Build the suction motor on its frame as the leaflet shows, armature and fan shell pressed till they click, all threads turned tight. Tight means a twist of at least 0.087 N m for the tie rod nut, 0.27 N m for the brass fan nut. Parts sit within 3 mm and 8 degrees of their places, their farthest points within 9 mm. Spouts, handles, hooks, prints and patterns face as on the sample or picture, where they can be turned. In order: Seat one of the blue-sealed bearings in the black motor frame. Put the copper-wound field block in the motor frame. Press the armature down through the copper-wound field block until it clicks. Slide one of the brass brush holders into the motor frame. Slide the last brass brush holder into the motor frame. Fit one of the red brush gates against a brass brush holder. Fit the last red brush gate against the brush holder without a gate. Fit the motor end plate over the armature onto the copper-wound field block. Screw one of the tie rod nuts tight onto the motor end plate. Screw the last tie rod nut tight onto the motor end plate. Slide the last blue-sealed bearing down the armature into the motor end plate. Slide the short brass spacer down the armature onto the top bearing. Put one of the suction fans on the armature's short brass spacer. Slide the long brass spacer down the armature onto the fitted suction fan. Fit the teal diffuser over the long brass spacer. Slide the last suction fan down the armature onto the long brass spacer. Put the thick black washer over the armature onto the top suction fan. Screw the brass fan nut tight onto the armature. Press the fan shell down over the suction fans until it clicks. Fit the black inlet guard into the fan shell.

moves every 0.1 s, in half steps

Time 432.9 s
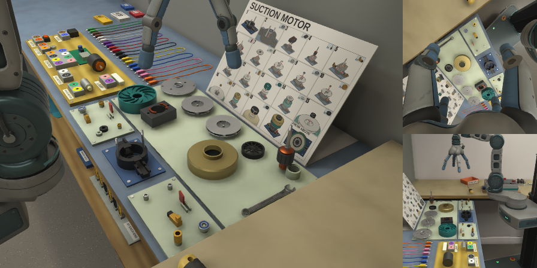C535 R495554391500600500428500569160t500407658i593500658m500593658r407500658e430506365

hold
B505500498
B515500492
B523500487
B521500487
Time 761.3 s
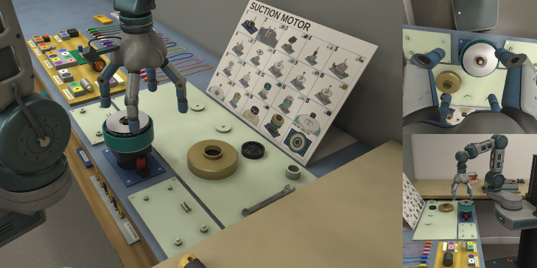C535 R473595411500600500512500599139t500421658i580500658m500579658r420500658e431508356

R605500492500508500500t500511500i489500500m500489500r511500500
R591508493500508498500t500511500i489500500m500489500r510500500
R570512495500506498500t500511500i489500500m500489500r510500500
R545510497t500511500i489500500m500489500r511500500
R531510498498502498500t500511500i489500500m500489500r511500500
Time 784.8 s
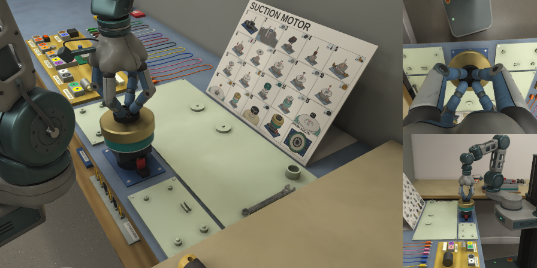C535 R460597412500600500526500597024t500478655i521500655m500521655r479500655e428508352

R500520498t500495503i506500503m500506503r494500503
R500524498t500495503i505500503m500505503r494500503
R500528498t500494503i506500503m500506503r493500503
R500532498t500493503i507500503m500507503r492500503
R500534498i508500503r491500503
R500532498t500492504m500508504
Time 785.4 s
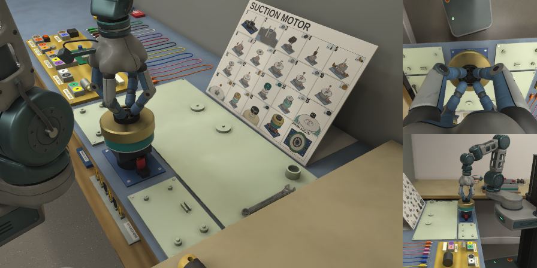C535 R460598412500600501526499597026t500477656i522500656m500523656r478500656e429508353

R500526498t500491504i509500504m500509504r490500504
R500518498i510500504m500510504r489500504
R500512498t500490504i510500504r489500504
R500508498t500490504i510500504m500511504r489500504
R500508498i509500503
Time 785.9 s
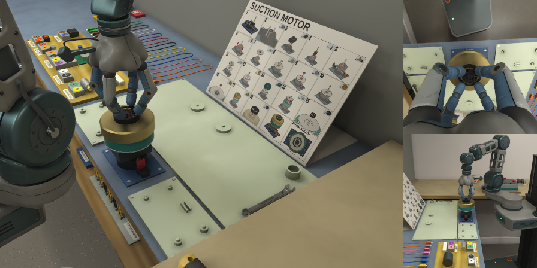C535 R460597413500600500526500597035t500474658i528500659m500528658r471500658e428508352

Ri503500501m500504502r497500502
Ri496500498m500496498r505500498
Ri494500498m500494498r507500498
R500506498t500487502i500500498m500500497r500500497
R500496498t500473501i514500499m500514499r486500499
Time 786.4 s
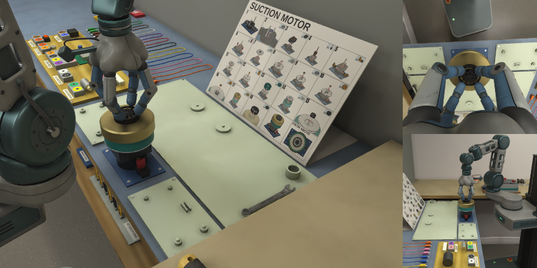C535 R460597413500600500526501597038t500471658i528500658m500529658r472500658e429508353

R500480498t500474499i516500499m500516499r484500499
R500452500t500492498
R500440500t500504499
R500448500
R500462500
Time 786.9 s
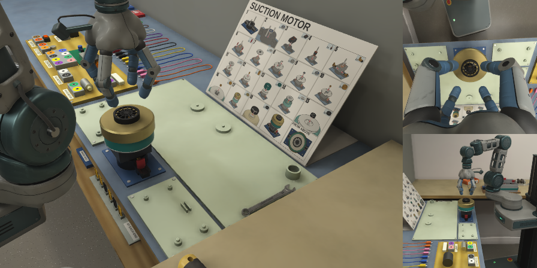C535 R460586412500600500526500597071t500455658i544500657m500544657r456500657e427509350

R500480500
Rt500501499
hold
hold
hold
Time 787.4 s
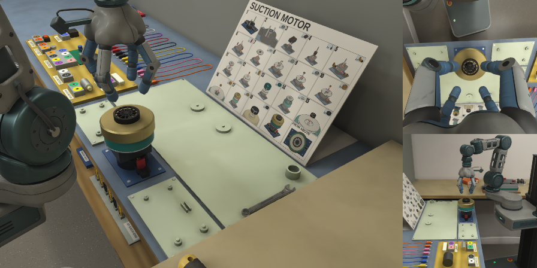C535 R460584412500600500526500597070t500456657i544500657m500544657r456500657e426509349

hold
hold
hold
hold
hold
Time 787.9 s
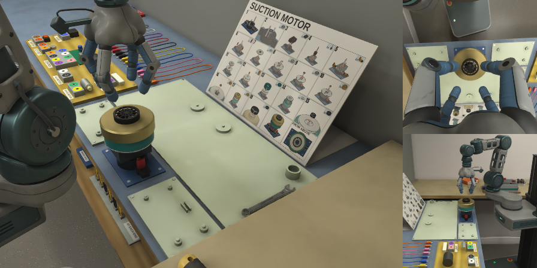C535 R460584412500600500526500597070t500456657i544500657m500544657r456500657e426509349

done
